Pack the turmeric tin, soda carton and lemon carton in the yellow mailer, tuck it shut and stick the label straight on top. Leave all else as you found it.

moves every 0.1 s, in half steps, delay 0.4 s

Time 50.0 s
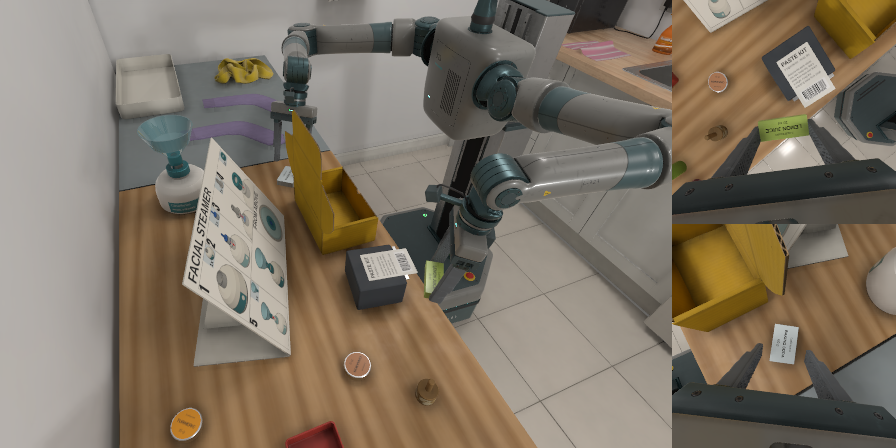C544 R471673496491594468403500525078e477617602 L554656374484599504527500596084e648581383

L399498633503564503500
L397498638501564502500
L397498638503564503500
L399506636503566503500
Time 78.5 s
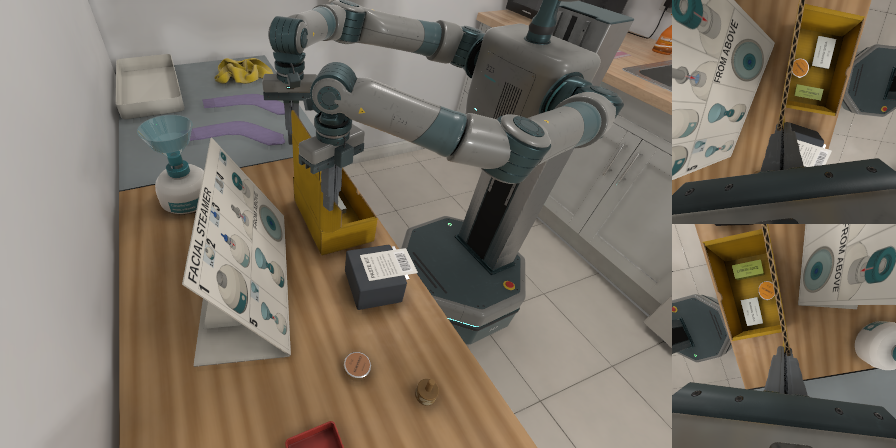C544 R478639471500600500401500512002e512583550 L503639408500600500564500576002e586591397

R528502481494596509500 L507502536499402510500
R533508492487566521500 L517508529495434525500
R538514503482538534500e489490556 L528514524489462537500e561510440
R544522511478518546500e488490571 L539522522484482547500
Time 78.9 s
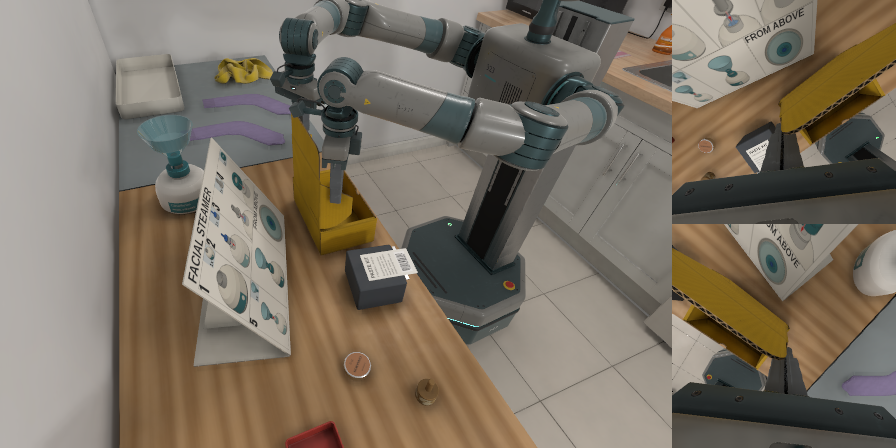C544 R484639468499600500435500576002e513579549 L505639415500600500495500600002e589583397

R547528516476508554500 L545530520479492555500
R547536519477502559500 L547536519477498559500
R547540519475500560500 L547542519475500560500
R542546520477500559500 L543546517477500559500
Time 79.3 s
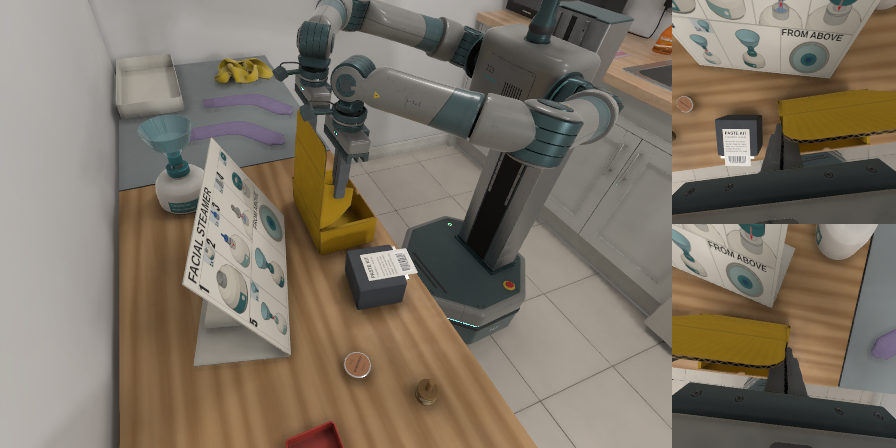C544 R488641467486599495466500594002e512577556 L508641419486599494460500592002e597582389

R538546518476500557500 L537548516479500558500
R532548515478500556500 L531548513479500555500
R527544511480500549500 L525544512480500549500
R520530508486502533500 L518532509486500533500
